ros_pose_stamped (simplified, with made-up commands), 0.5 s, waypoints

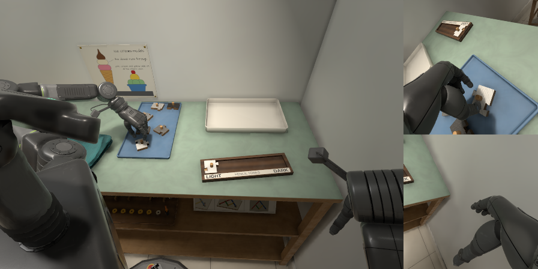R 543 -232 237, 0 0 -100, 100 0 0, 96, tips 15 -12 123, 21 106 124, 4 106 125, -13 107 122, -28 104 102. L 270 465 62, 0 0 -100, -61 79 0, 20, tips 15 -22 124, 15 -71 126, 7 -43 74, -10 -40 66, -21 -39 59. Base. Camera 165 -251 693, 37 63 -69, 85 -53 -3
right_pose: {position: {x: 0.5429, y: -0.2320, z: 0.2368}, orientation: {x: 0.707, y: 0.707, z: -0.001, w: 0.000}}
right_gripper: {position: 0.0960}
right_thumb: {thumb_x: 0.0149, thumb_y: -0.0120, thumb_z: 0.1231}
right_index: {index_x: 0.0211, index_y: 0.1056, index_z: 0.1242}
right_middle: {middle_x: 0.0039, middle_y: 0.1063, middle_z: 0.1253}
right_ring: {ring_x: -0.0125, ring_y: 0.1067, ring_z: 0.1216}
right_little: {little_x: -0.0282, little_y: 0.1043, little_z: 0.1022}
left_pose: {position: {x: 0.2704, y: 0.4655, z: 0.0616}, orientation: {x: -0.320, y: 0.947, z: -0.001, w: 0.002}}
left_gripper: {position: 0.0198}
left_thumb: {thumb_x: 0.0147, thumb_y: -0.0223, thumb_z: 0.1244}
left_index: {index_x: 0.0149, index_y: -0.0714, index_z: 0.1256}
left_middle: {middle_x: 0.0066, middle_y: -0.0429, middle_z: 0.0735}
left_ring: {ring_x: -0.0101, ring_y: -0.0403, ring_z: 0.0657}
left_little: {little_x: -0.0212, little_y: -0.0395, little_z: 0.0593}
base: {forward: 0.0000, left: 0.0000, turn_left: 0.000}

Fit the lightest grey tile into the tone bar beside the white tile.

right_pose: {position: {x: 0.5428, y: -0.2320, z: 0.2368}, orientation: {x: 0.707, y: 0.707, z: -0.001, w: 0.000}}
left_pose: {position: {x: 0.2719, y: 0.4665, z: 0.0539}, orientation: {x: -0.320, y: 0.947, z: -0.001, w: 0.002}}
left_gripper: {position: 0.0146}
left_thumb: {thumb_x: 0.0147, thumb_y: -0.0263, thumb_z: 0.1244}
left_index: {index_x: 0.0149, index_y: -0.0664, index_z: 0.1256}
left_middle: {middle_x: 0.0066, middle_y: -0.0430, middle_z: 0.0738}
left_ring: {ring_x: -0.0102, ring_y: -0.0403, ring_z: 0.0655}
left_little: {little_x: -0.0208, little_y: -0.0395, little_z: 0.0594}
base: {forward: 0.0000, left: 0.0001, turn_left: 0.000}
